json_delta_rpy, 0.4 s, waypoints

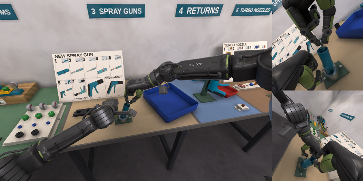R 537 -72 914, 10 29 -95, 27 92 30, 0, tips 15 38 124, 16 55 125, 7 45 63, -10 43 56, -22 41 51. L 560 -4 824, 31 -7 -95, -94 11 -32, 4, tips 18 -34 106, 18 -61 108, 7 -43 74, -10 -40 66, -21 -39 59. Base. Head -11 35. Camera 109 -18 1284, 80 -16 -58, -20 -98 0

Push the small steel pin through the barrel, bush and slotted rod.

{"right": {"position": {"x": 0.0, "y": -0.1, "z": 0.1}, "thumb": {"thumb_x": 0.6, "thumb_y": 8.2, "thumb_z": -2.7}, "index": {"index_x": 1.4, "index_y": -8.7, "index_z": -3.1}, "middle": {"middle_x": 0.0, "middle_y": -0.9, "middle_z": 0.4}, "ring": {"ring_x": -0.1, "ring_y": 0.3, "ring_z": -0.2}, "little": {"little_x": 0.4, "little_y": 0.0, "little_z": 0.0}}, "left": {"position": {"x": 0.9, "y": -2.2, "z": -0.4}, "grip": 0.03, "thumb": {"thumb_x": 0.0, "thumb_y": -0.1, "thumb_z": 0.0}, "index": {"index_x": 0.0, "index_y": 0.1, "index_z": -0.1}, "middle": {"middle_x": 0.0, "middle_y": -0.2, "middle_z": 0.4}, "ring": {"ring_x": 0.0, "ring_y": -0.1, "ring_z": -0.1}, "little": {"little_x": 0.6, "little_y": -0.1, "little_z": -0.5}}, "base": {"forward": 0.0, "left": -0.1, "turn_left": 0.0}}
